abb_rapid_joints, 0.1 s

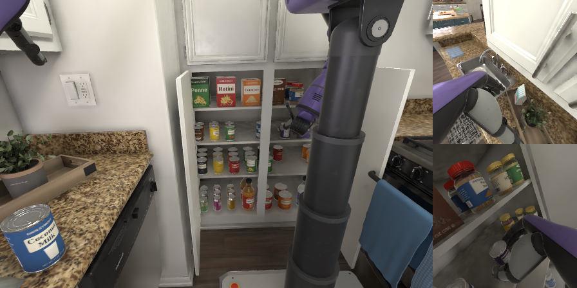R joints -59 32 -11 98 149 93 48, -151 -835 825, 31 -83 -47, -94 -35 0, 84, tips 26 27 218, 37 137 220, 7 137 219, -22 138 213, -48 141 191. L joints 84 29 -88 110 -130 94 -19, 784 100 1280, 39 -47 -79, -39 -86 32, 168, tips 26 19 216, 37 -182 218, 7 -183 219, -22 -184 213, -49 -181 180. Torso joints 756. Camera 338 549 1301, 0 -92 -39, -100 1 -3
T_ROB_R: MoveAbsJ [-58.6,32.0,-11.0,98.0,148.9,93.4,48.1], vmax, fine, tool0;
T_ROB_R: g_MoveTo 84.4;
T_ROB_R: Set_thumb [26.3,26.5,217.7];
T_ROB_R: Set_index [36.6,137.0,219.8];
T_ROB_R: Set_middle [7.0,137.2,219.1];
T_ROB_R: Set_ring [-21.6,137.6,212.7];
T_ROB_R: Set_little [-47.8,140.9,191.1];
T_ROB_L: MoveAbsJ [84.1,29.0,-87.9,109.8,-129.7,93.8,-19.4], vmax, fine, tool0;
T_ROB_L: g_MoveTo 168.0;
T_ROB_L: Set_thumb [26.4,18.6,216.2];
T_ROB_L: Set_index [36.8,-182.4,218.3];
T_ROB_L: Set_middle [7.0,-183.0,219.2];
T_ROB_L: Set_ring [-21.9,-183.9,212.8];
T_ROB_L: Set_little [-49.0,-180.8,180.0];
Set_torso [756.2];

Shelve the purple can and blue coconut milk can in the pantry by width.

T_ROB_R: MoveAbsJ [-58.9,31.4,-11.3,98.3,148.2,93.8,48.3], vmax, fine, tool0;
T_ROB_R: g_MoveTo 84.1;
T_ROB_R: Set_thumb [26.5,26.2,217.6];
T_ROB_R: Set_index [36.8,138.0,219.8];
T_ROB_R: Set_middle [7.1,136.6,219.1];
T_ROB_R: Set_ring [-21.6,137.8,212.7];
T_ROB_R: Set_little [-47.9,140.2,191.0];
T_ROB_L: MoveAbsJ [84.1,29.1,-87.9,109.9,-129.7,93.8,-19.4], vmax, fine, tool0;
